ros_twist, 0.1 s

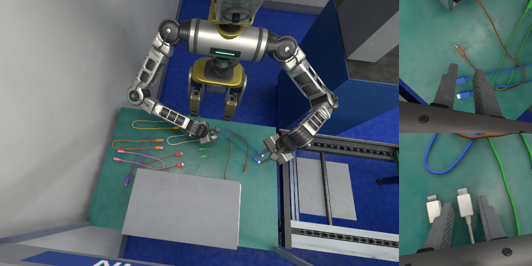R 321 16 18, -16 47 -87, 95 32 0, 32. L 444 233 190, 19 -28 -94, -82 -57 0, 22. Base. Camera 667 -42 971, -35 -1 -94, -14 99 4

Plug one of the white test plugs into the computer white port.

right_twist: {linear: {x: 0.000, y: 0.000, z: -0.003}, angular: {x: 0.04, y: 0.00, z: 0.00}}
right_gripper: {position: 0.000}
left_twist: {linear: {x: 0.000, y: 0.000, z: 0.000}, angular: {x: 0.00, y: 0.00, z: 0.00}}
left_gripper: {position: 0.022}
cmd_vel: {linear: {x: 0.000, y: 0.000}, angular: {z: 0.00}}
